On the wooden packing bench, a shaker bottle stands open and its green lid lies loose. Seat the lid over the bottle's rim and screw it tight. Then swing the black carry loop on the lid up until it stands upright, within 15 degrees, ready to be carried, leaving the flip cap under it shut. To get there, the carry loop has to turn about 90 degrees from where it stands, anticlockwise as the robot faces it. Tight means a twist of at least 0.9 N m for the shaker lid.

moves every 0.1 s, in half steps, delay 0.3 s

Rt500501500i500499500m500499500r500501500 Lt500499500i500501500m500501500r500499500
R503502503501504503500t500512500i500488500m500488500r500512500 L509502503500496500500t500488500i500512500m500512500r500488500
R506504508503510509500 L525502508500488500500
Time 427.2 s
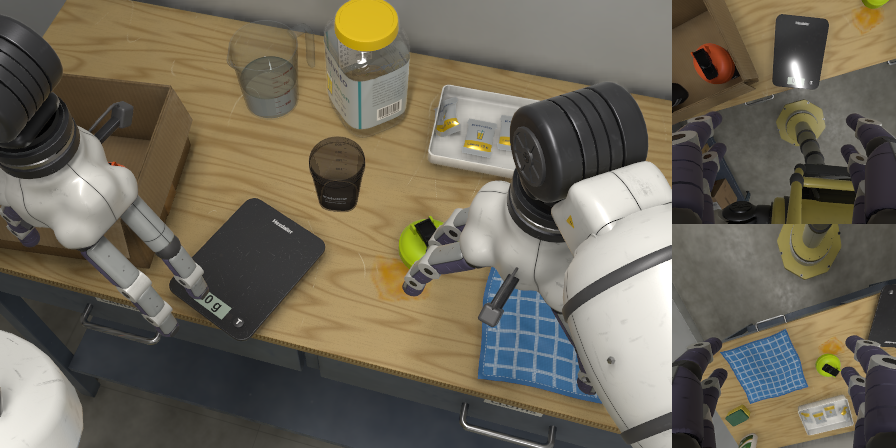C559 R546712343500600500417500555202t529383735i529616735m471616735r471384735e576648231 L422709362500600500584500445202t529617735i529383735m471383735r471617735e312646401

R510508514504516514500t500510499i500489499m500489499r500511499 L543504516500480500500t500490500i500511500m500511500r500489500
R515510518506522519500t500506499i500490499m500490499r500510499 L558506521500472500500t500494500i500511500m500511500r500489500
R514512521507526523500t500505500i500489500m500489500r500511500 L565508526500468500500t500495500i500511500m500511500r500489500e549474491
R515512520509528524500t500506500i500488500m500488500r500512500 L570508525501466498500t500494500i500511500m500511500r500489500e552474488
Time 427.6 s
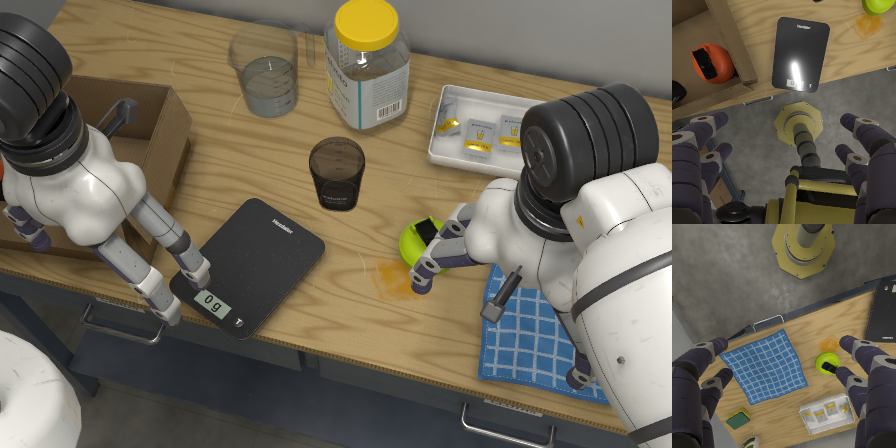C559 R546712344497600501418497558187t530394735i529606735m471606735r471394735e577649230 L424710363500600500586500449188t529607735i529394735m471394735r471607735e314646401

R517514520509530524500t500508500i500488500m500488500r500512500 L573508526503464499500t500493500i500511500m500511500r500489500e554476488
R516512522511528525500t500508500i500488500m500488500r500512500 L573510526503464499500t500492500i500511500m500511500r500489500e556478489
R516514522511528525500t500508500i500488500m500488500r500512500 L572508526503466497500t500492500i500511500m500511500r500489500e552480488
R514516521509528524500t500508500i500488500m500488500r500512500 L572506526502466494500t500492500i500511500m500511500r500489500e551482487
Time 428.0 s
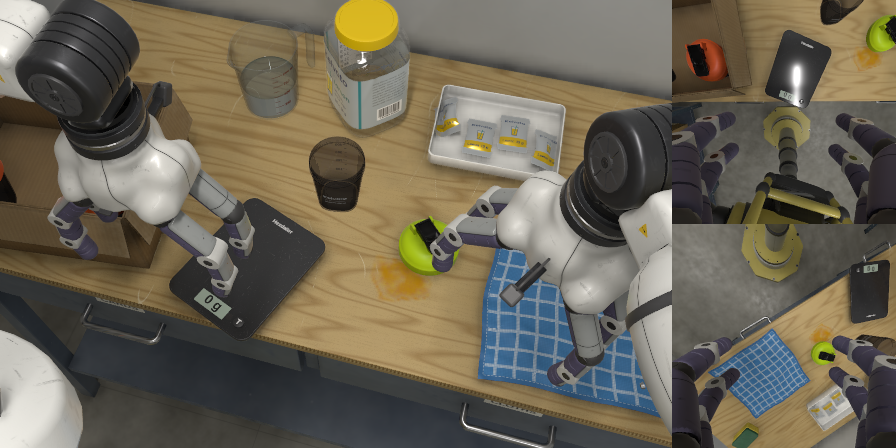C559 R549715349481598509435481574164t529402734i529591735m471591735r471409735e582655228 L439711368499600499596501474165t529598735i529408735m471408735r471593735e325641400

R514518521506528525500t500509500i500488500m500488500r500512500 L571508528501466496500t500491500i500511500m500511500r500489500
R516520522506526527500t500510500i500495500m500495500r500505500 L573508528503466497500t500491500i500511500m500511500r500489500
R518522523503524528500t500510500i500495500m500495500r500505500 L573510526503466497500t500491500i500511500m500512500r500488500
R515522520501524530500t500510500 L572508526503464497500t500491500i500505500m500505500r500495500e556486483
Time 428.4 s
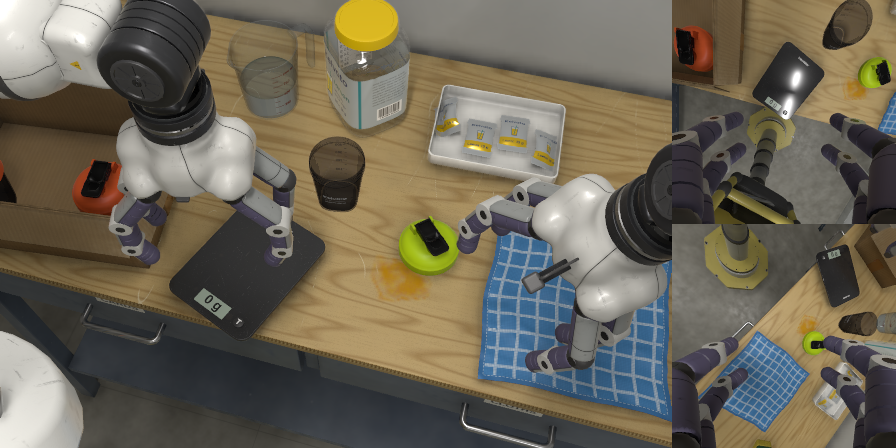C559 R552718354467592520457467584138t529413734i529577734m471577734r471423734e588662223 L455713374499600499600501501141t529587735i529421735m471421735r471579735e339636397

R514524521500524532500t500499500i500498500m500498500r500502500 L571508528503464497500t500490500i500505500m500505500r500495500e557486479
R516528522500524532500t500506500i500485499m500485499r500514499 L572508526503466497500t500490500i500504500m500503500r500497500e555490480
R516528522500522532500t500504500i500499500m500499500r500501500 L564508523503466497500t500491500e550492483
R513528523500522532500 L558508523503464497500t500498499i500508499m500508499r500492499e545492483
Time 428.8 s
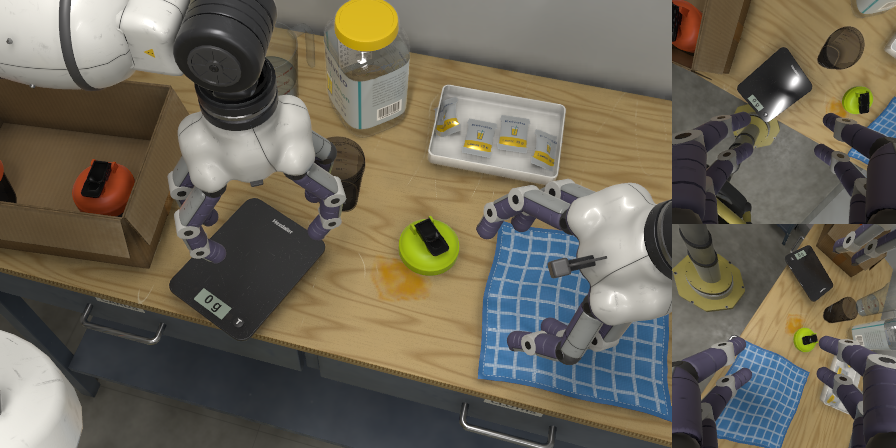C559 R554722359453584528482460590120t529426734i529571734m471571734r471429734e593670220 L471715379498600499596502528118t529576735i529432735m471432735r471568735e353634394

R514530521501524530500t500502500e520540479 L558510521504464495500t500489499i500520498m500520498r500480498e545496483
R514532521501524530500e514524475 L566516524503464497500t500495500i500506500m500506500r500494500e552502483
R514534521498522531500e511522485 L575522527503466497500t500499501i500493501m500494501r500506501e566506484
R516534522496518532500r500499500e511528499 L580528531503466497500t500504500r500512501e573512484
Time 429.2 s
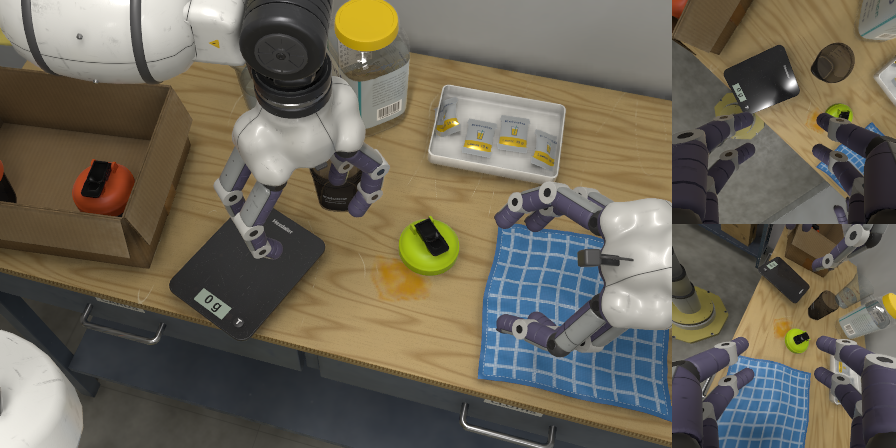C559 R557727365440572536507459591113t529429734i529568734m471568734r471432734e598680218 L484717384498600499585502552103t529567734i529438734m471438734r471562734e367632390

R514536521493514534500e510538509 L579534530501466496500t500503500i500492500m500492500e573516484
R513538523493514535500e510542514 L577536528503464497500
R515542524493514535500e510544514 L572536526503464497500
R514540521493514535500e511548512 L566532524503466497500
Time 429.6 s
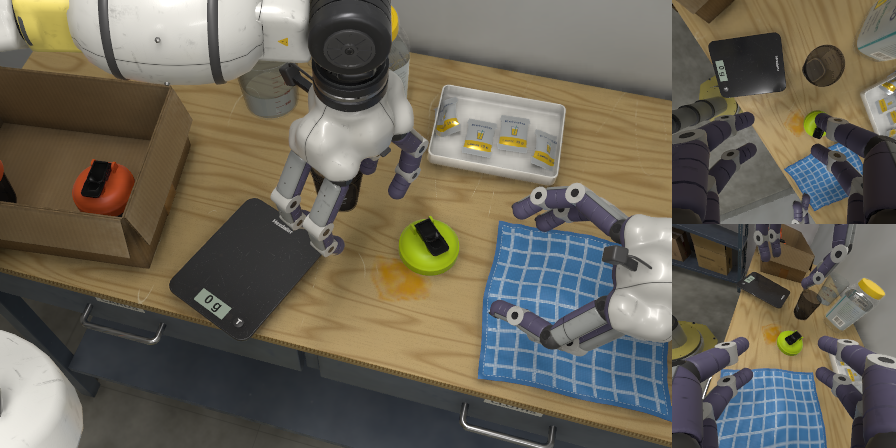C559 R560734370431558544529467590114t529430734i529569734m471569734r471431734e601685216 L501722390499600499568502573102t529564735i529437735m471437735r471563735e382635387

R512538521493514534500e510544509 L561530524503468497500
R510538520492514529500e508538509 L560530524503470497500
R511534518494512525500e506536506 L551526519503474497500
R508526515496510524500e504532508 L543520516503478497500e532526498
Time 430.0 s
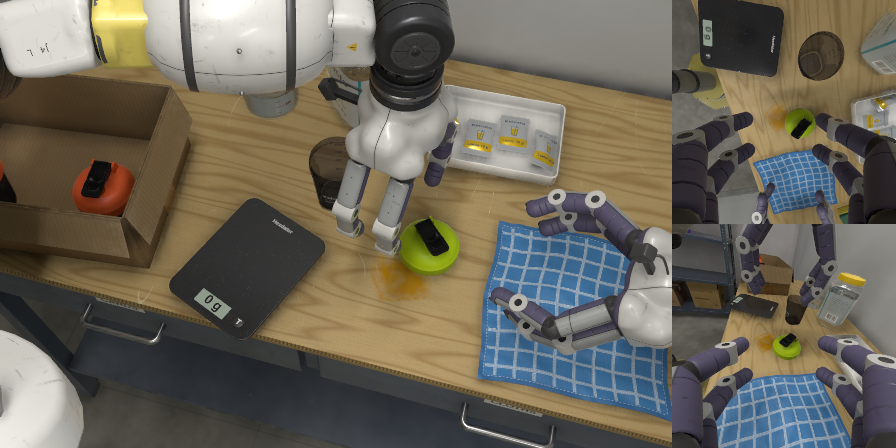C559 R562741375422541548545483588114t529430734i529569734m471569734r471430734e603695220 L516729395498600499546502589103t529564735i529436735m471436735r471564735e398640383

R504524512496508518500 L534516511504482495500e523526508
R503518509498506514500 L526514511503486497500e516524509
R503510505499504508500 L515508505503492499500e508514507
L506502500501498498500e501502504
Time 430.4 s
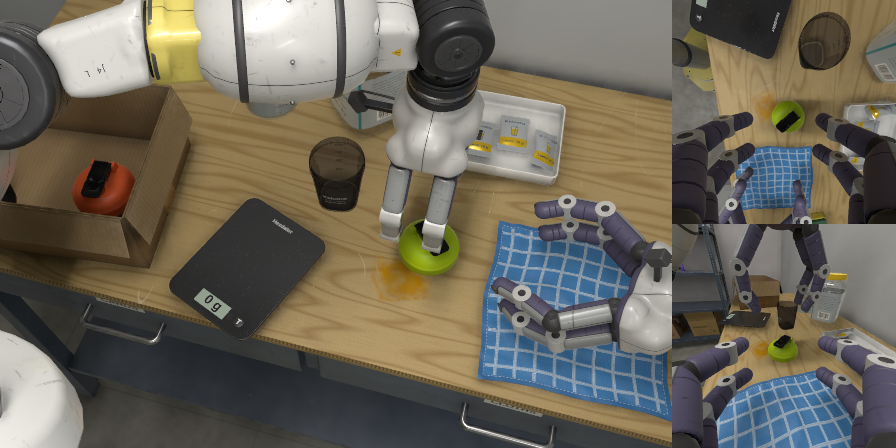C559 R564747379419528552553496584114t529430734i529569734m471569734r471430734e604702222 L527734399499600499528501596103t529564735i529436735m471436735r471564735e410647380

hold
R498500499
hold
L500514500
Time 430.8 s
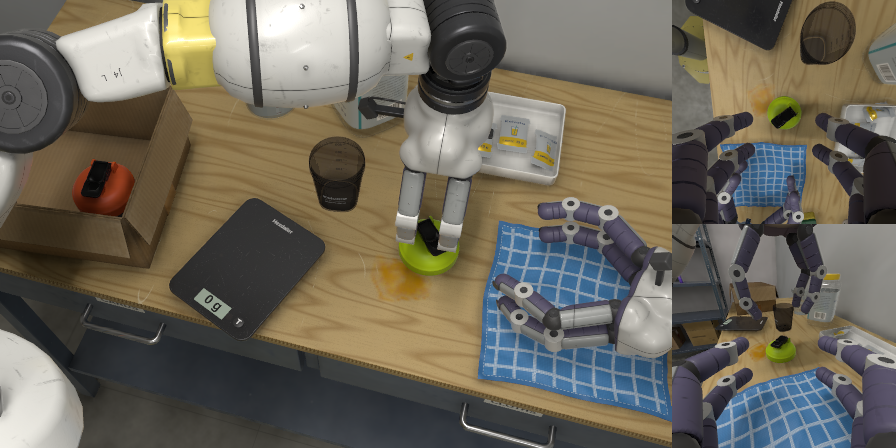C559 R565749380419524554555500583114t529430734i529569734m471569734r471430734e604706223 L529736400500600500523500597103t529564735i529436735m471436735r471564735e413651382

R500500500 L501534498
L503562499
L502580501
L500586500
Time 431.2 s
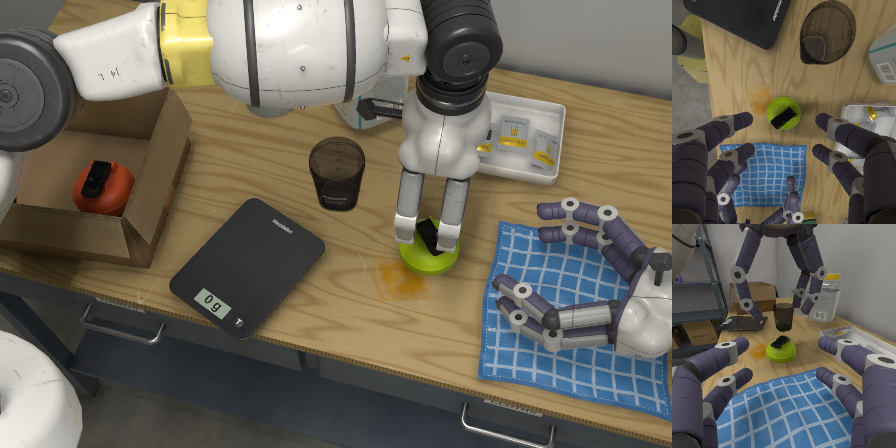C559 R565749380419524554556500583114t529430734i529569734m471569734r471430734e604706222 L529738400500600500524500597103t529564735i529436735m471436735r471564735e413650382

L500582500
L500570500
L500560500e504514508
L499544502
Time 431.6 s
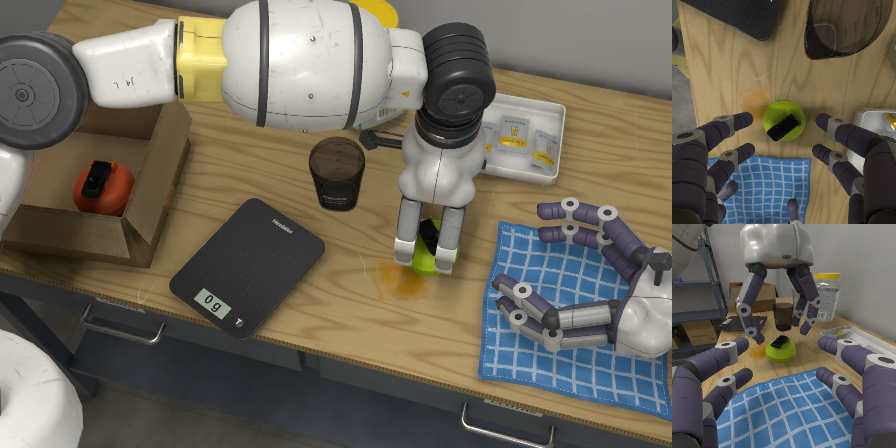C559 R565749380419524554556500583114t529430734i529569734m471569734r471430734e604706222 L530755400499600500524500597103t529564735i529436735m471436735r471564735e414655386

L500532500
L500518500
L500508500
hold
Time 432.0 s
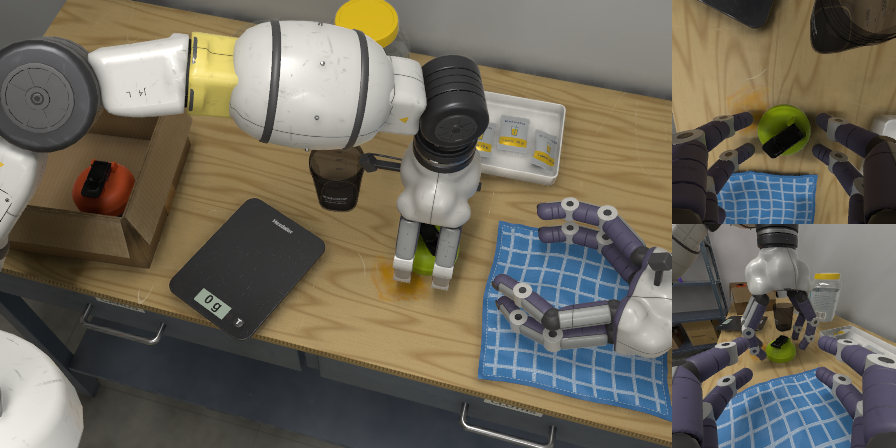C559 R565749380419524554556500583114t529430734i529569734m471569734r471430734e604706222 L530767400500600500524500597103t529564735i529436735m471436735r471564735e415659388

hold
Lt500499500i500501500m500501500r500499500
L500502500t500495500i500505500m500505500r500495500
L500506500
L500510500t500499500i500501500m500501500r500499500
L501510498t500493499i500510499m500510499r500490499
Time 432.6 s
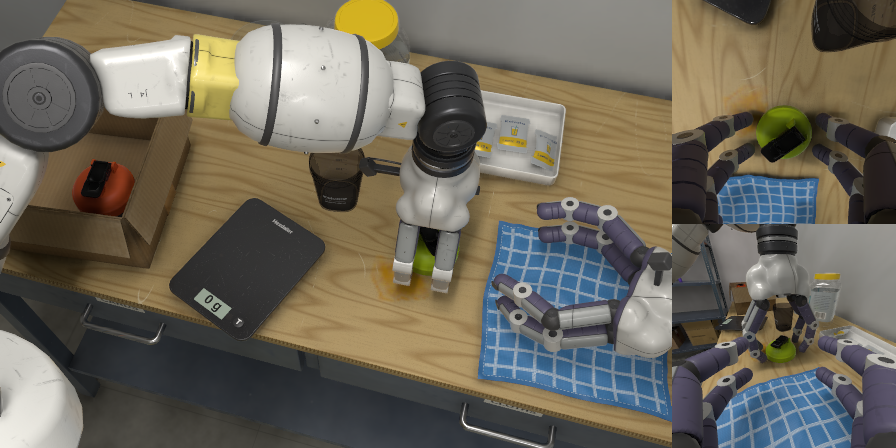C559 R565749380419524554556500583114t529430734i529569734m471569734r471430734e604706222 L530769400500600500524500597103t529564735i529436735m471436735r471564735e415660388

L501508498t500499500i500502500m500502500r500498500
L500500500t500494499i500509499m500509499r500491499
Lt500502501i500497501m500497501r500503501
Lt500502500
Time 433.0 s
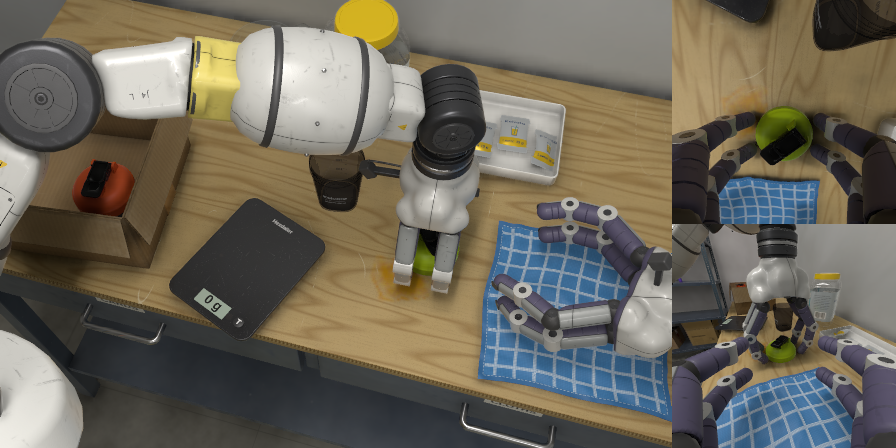C559 R565749380419524554556500583114t529430734i529569734m471569734r471430734e604706222 L530770400500600500524500597094t529560735i529440734m471440734r471560734e415661389

hold
Lm500498500r500503500
Li500499500r500502500
Lt500495501i500505500m500505500r500495500
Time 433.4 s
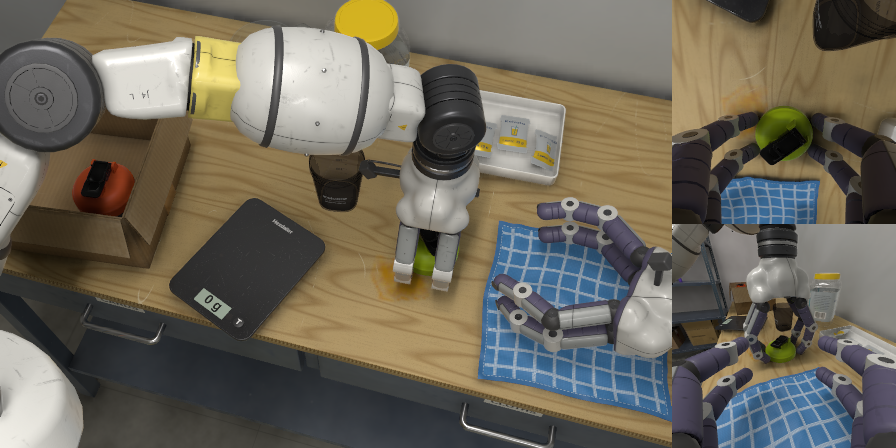C559 R565749380419524554556500583114t529430734i529569734m471569734r471430734e604706222 L530770400500600500524500597089t529558735i529443735m471443735r471557735e415661389

L501500503t500495500r500495500
Lt500495500i500505500m500505500r500495500
L501500503t500494500i500505500m500505500r500495500
Lt500499500i500506500m500506500r500495500
Li500501500m500501500r500495500
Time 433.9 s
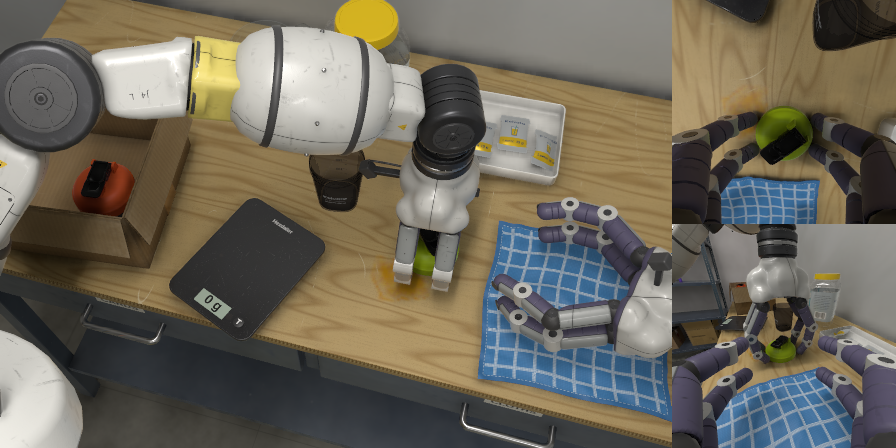C559 R565749380419524554556500583114t529430734i529569734m471569734r471430734e604706222 L530770400500600500524500597085t529555735i529444735m471445735r471556735e415661389

Lt500494498i500508498m500508498r500492498
Lt500483496i500521495m500521495r500479495
Lt500475494i500534491m500534491r500467491
L500494500500498500500t500475494i500536491m500536491r500465491
L500480500500492500500m500535491r500466491e494502506
R497500503 L500460500500484500500e491500508
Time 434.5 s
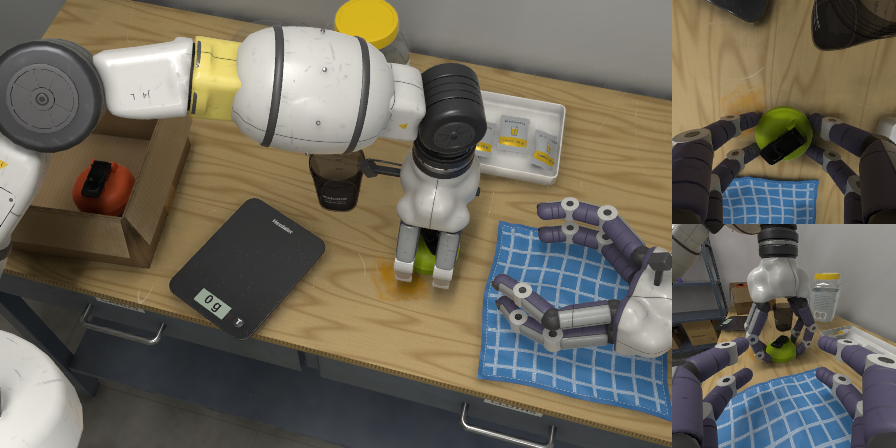C559 R565749380419524554556500583114t529430734i529569734m471569734r471430734e604706222 L530770400500600500524500597081t529553734i529447735m471448735r471552735e415661389

R484504511 L498440499500476500500e493486496
R466508520 L498424499500470500500
R450510530 L493414502500468500500
R439512537 L486414510499466502500
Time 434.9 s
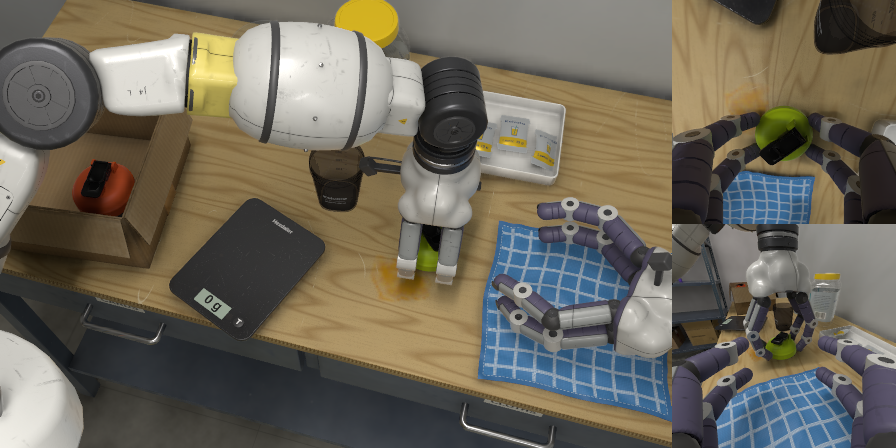C559 R565749380419524554556500583114t529430734i529569734m471569734r471430734e604706223 L530766400500600500517500598078t530551734i529448734m471449734r471551734e414661390

R431514543e486482537 L474428521499466502500
R426514545e481474544 L463450528499466502500
R426514547 L453470535500466500500e460480514
R426518547 L448478537500466500500e448492531
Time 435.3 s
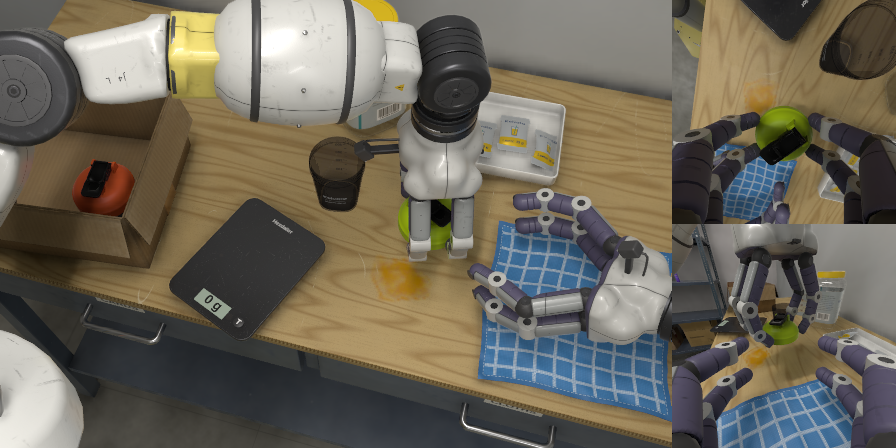C559 R555752387419524554555500583114t529430734i529569734m471569734r471430734e603706228 L528748401500600500493500600078t530551734i529448734m471449734r471551734e412653386

R426516547 L439482543498466499500
R426516547 L431482549497466501500
R426514545e475492551 L431482549497466501500e438498534
R429514544e472484554 L434482548499468502500e440504535
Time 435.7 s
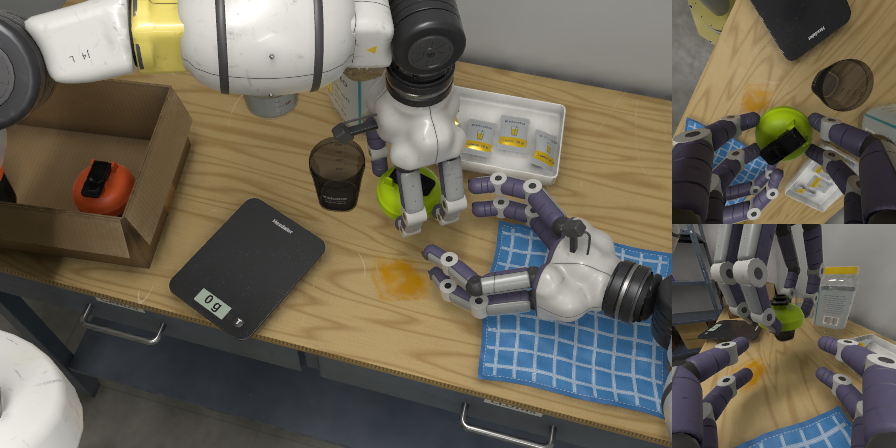C559 R539755397419524553555500583114t529430734i529569734m471569734r471430734e599704238 L519740408500600501467499594078t530551734i529448734m471449734r471551734e403649388

R433514543 L436486546499470502500
R443512538 L448486537499474502500
R452510530 L458486530499480502500e465504518
R457508528 L464490526499484502500e471514524
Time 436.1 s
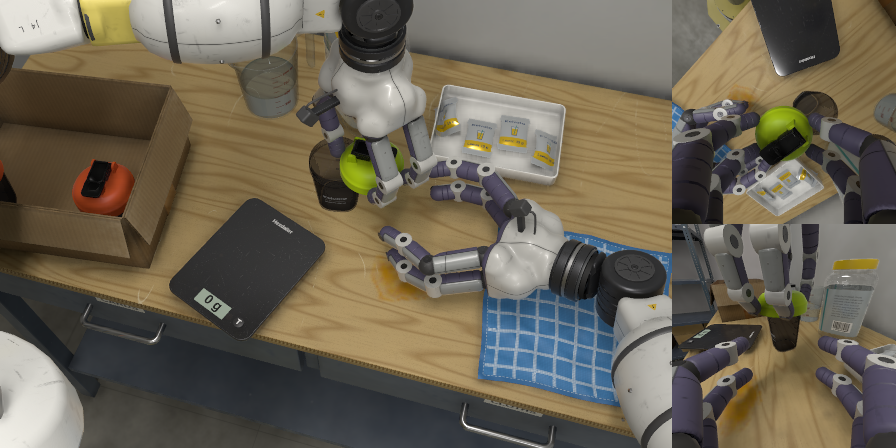C559 R525758406419524553555500584114t529430734i529569734m471569734r471430734e594703250 L507736417501600500446500584078t530551734i529448734m471449734r471551734e389647395

R465506522 L472496520499486502500e479510518
R476504515 L484496511499490502500
R489502507 L492496506
hold
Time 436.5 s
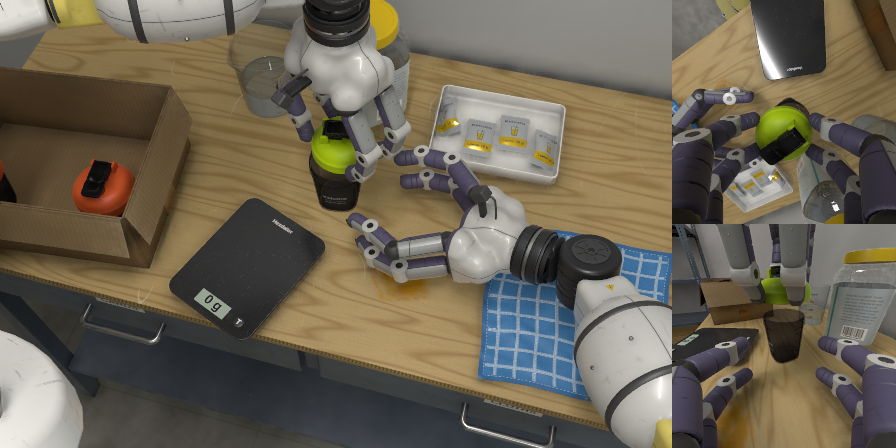C559 R512761415419524554555500583114t529430734i529569734m471569734r471430734e590704258 L495733426501600500430500572078t530551734i529448734m471449734r471551734e379647400

hold
hold
R479508514t500505500i500495500m500495500r500505500 L501500498
R457514528
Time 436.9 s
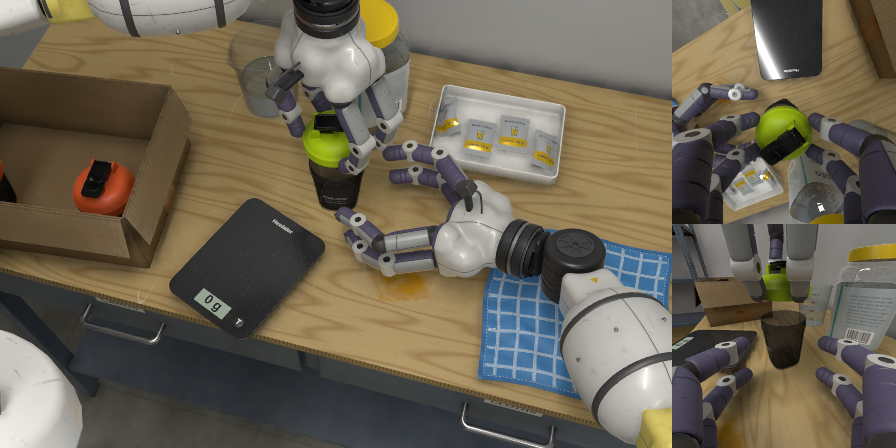C559 R508761417419524554555500583114t529430734i529569734m471569734r471430734e589705260 L492732428500600500427500569078t530551734i529448734m471449734r471551734e378648401

R442516536t500505500i500495500m500495500r500505500
R444510534t500505500i500495500m500495500r500505500 L500500500
R458504526t500505500i500495500m500495500r500505500e477498530 L503498497
R473502517t500505500i500495500m500495500r500505500e482490522
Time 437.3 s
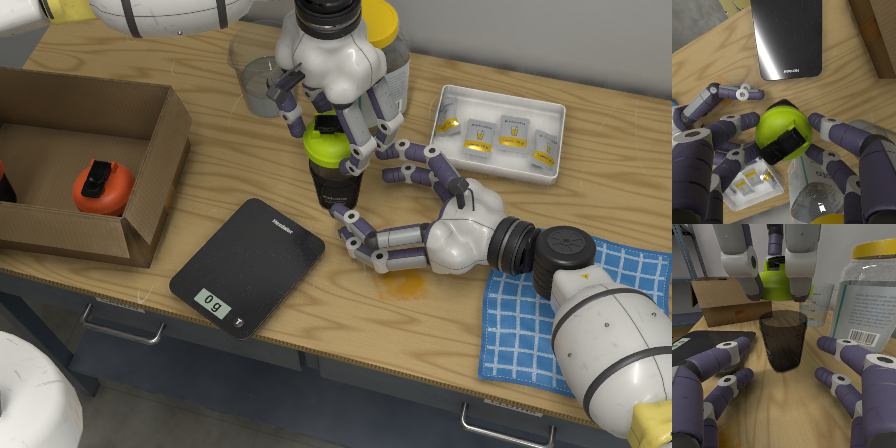C559 R506762419419524554555500583110t529432734i529567734m471567734r471432734e587706264 L492732428500600500427500569078t530551734i529448734m471449734r471551734e378647401

R489500507t500505500i500495500m500495500r500505500e493494508
Rt500505500i500495500m500495500r500505500
R500498500t500505500i500495500m500495500r500505500 L500500500
Rt500505500i500495500m500495500r500505500
